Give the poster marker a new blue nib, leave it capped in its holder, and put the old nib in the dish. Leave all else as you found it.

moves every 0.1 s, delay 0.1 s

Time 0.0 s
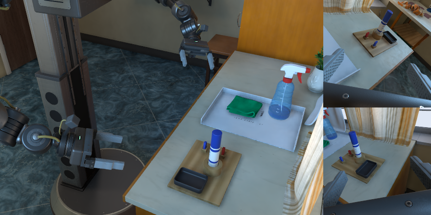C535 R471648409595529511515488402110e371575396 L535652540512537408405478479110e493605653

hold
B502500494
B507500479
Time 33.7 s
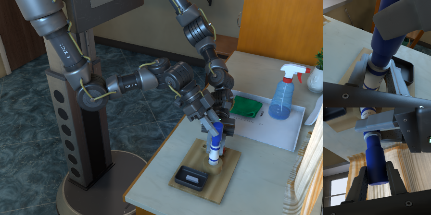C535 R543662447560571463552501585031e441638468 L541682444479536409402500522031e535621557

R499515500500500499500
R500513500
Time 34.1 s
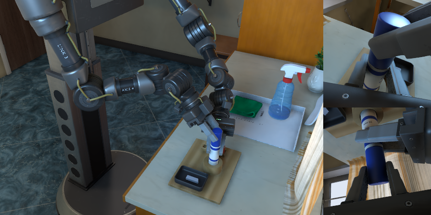C535 R543667447561570463552500585031e438639470 L541682444479536409402500522031e534621557

hold
R499512499
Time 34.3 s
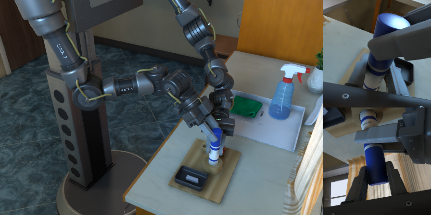C535 R543667447562569462552500585031e437639470 L541682444480536409402500522031e534621556

hold
hold
R499506499
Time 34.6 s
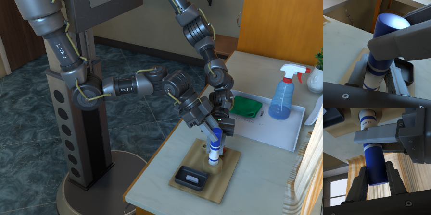C535 R543668447562568462552500585030e437639470 L541682444480536409402500522031e534621556

R499500499
R499499499
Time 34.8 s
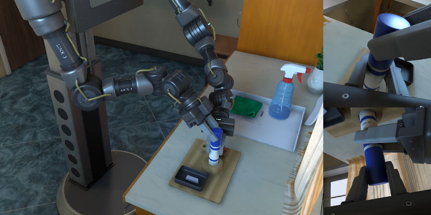C535 R543668447562569462552500585030e437639470 L541682444480536409402500522031e534621557

R500499499
R499498500500500501500
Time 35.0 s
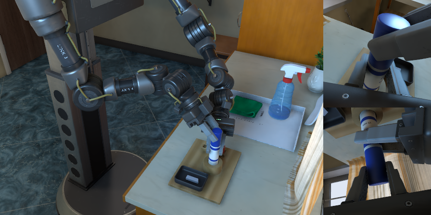C535 R543668447561570463552500585030e438639470 L541682444479536409402500522031e535621557

hold
hold
